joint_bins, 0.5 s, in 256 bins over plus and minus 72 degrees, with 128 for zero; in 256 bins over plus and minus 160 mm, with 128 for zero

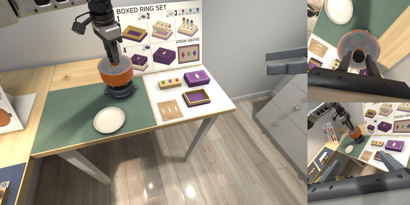R joints 13 45 25 118 -76 93 -15, 388 -266 291, 38 80 -46, 80 -54 -28, 110. L joints 98 22 -102 60 -79 86 167, 573 156 179, 0 0 -100, 77 63 0, 40. Torso joints 468. Base. Camera 116 1 483, 62 1 -78, 1 -100 0

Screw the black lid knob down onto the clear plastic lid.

128 128 128 128 128 128 128 255 125 128 133 128 124 130 28 1 128 128 128 128
